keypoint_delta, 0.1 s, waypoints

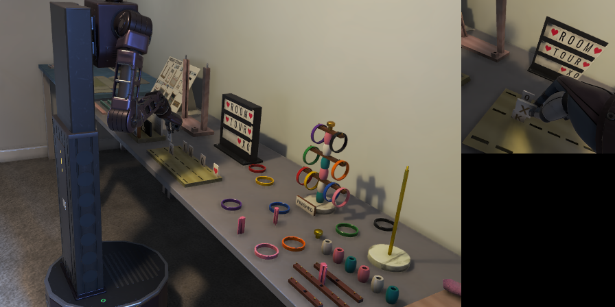R -210 625 1915, -15 94 32, 91 0 42, 0, tips 13 31 105, 14 43 105, 5 37 56, -8 34 50, -18 34 45. Base. Camera 738, 2 35 94, 100 -6 0

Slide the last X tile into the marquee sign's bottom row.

R560499482500502496500502496t501509497i501497498m500500500r500500500l500500500 B500501500
